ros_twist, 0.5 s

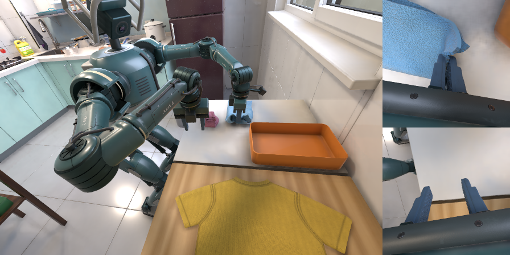R 351 -176 883, -4 24 -97, 99 10 -1, 49. L 514 2 796, -1 7 -100, -6 -100 -7, 5. Base. Camera 479 -653 1269, -22 75 -62, 97 19 -12

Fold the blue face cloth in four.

right_twist: {linear: {x: 0.001, y: 0.006, z: -0.001}, angular: {x: 0.00, y: 0.00, z: 0.00}}
right_gripper: {position: 0.110}
left_twist: {linear: {x: 0.009, y: 0.164, z: 0.090}, angular: {x: -0.37, y: 0.02, z: -0.01}}
left_gripper: {position: 0.000}
cmd_vel: {linear: {x: 0.000, y: 0.000}, angular: {z: 0.000}}
